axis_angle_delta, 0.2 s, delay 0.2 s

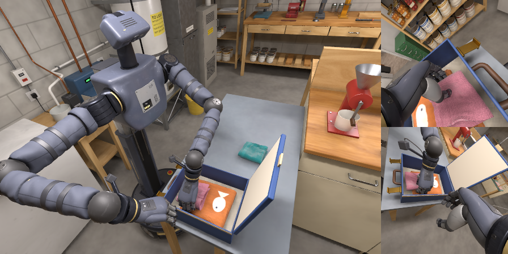R 451 -373 232, 0 0 -100, 54 84 0, 41, tips 15 19 124, 21 75 125, 4 75 125, -13 75 122, -27 77 109. L 425 -195 48, -2 18 -98, -9 98 19, 27, tips 15 -25 124, 21 -68 125, 4 -68 125, -12 -68 121, -28 -70 110. Base. Camera 737 -539 854, -46 62 -64, 84 53 -9

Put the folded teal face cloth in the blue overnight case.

right position: 0.0 0.0 0.0; gripper: 4.1; thumb: 0.0 0.0 0.0; index: 0.0 0.0 0.0; middle: 0.0 0.0 0.0; little: 0.0 0.0 0.0
left position: 0.1 -0.2 0.7; rotation: -0.99 -0.11 0.00 6.5; gripper: 2.9; thumb: 0.0 0.0 0.0; index: 0.0 0.0 0.0; middle: 0.0 -0.1 0.0; ring: 0.0 -0.1 0.0; little: 0.0 -0.1 0.0
base: 0.0 0.0 0.0
